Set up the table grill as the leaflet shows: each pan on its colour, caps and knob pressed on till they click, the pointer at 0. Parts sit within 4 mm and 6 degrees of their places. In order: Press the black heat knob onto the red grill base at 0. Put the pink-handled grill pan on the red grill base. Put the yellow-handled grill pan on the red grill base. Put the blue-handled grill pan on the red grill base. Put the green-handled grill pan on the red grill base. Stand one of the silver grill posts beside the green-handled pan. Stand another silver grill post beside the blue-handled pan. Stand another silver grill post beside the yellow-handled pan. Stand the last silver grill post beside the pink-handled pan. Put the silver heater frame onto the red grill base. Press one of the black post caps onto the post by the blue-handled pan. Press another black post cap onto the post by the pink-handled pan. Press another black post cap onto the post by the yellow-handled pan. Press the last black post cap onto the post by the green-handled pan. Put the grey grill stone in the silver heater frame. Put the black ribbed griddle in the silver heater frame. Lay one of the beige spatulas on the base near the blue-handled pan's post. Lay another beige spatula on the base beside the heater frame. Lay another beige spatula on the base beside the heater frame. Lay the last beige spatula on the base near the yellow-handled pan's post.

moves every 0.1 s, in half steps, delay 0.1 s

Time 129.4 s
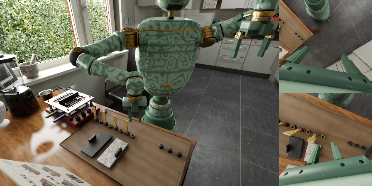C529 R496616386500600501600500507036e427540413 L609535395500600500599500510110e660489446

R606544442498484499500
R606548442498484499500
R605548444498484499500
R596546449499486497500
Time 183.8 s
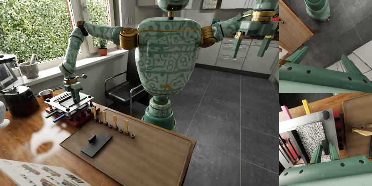C529 R398617438501600499587499451024e408515492 L609535395499600500599501510110e660489446

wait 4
R500496500
R500484500
R501472498
R507462490
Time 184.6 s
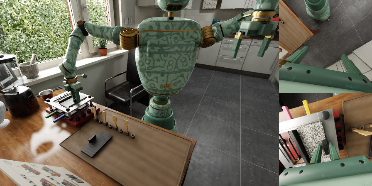C529 R398615437501600500587499451024e409515493 L609536395499600500599501510110e660489446

R516458479500500500506
R526468464
R534488448
R546510429
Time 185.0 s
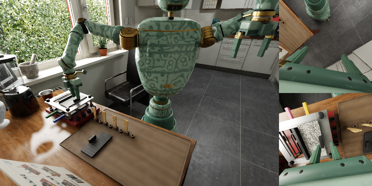C529 R401608433500600500587499451030e409512493 L609535395499600500599501510110e660489446

R555524416
R562530406500498500500
R563532404
R566532403
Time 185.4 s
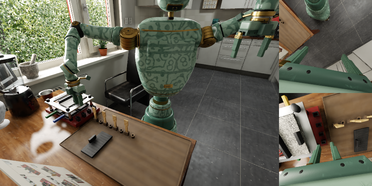C529 R412612416500600500587500451030e405517476 L609535395500600500599501510110e660489446

R566532403
R563536404
R560540410
R554544422
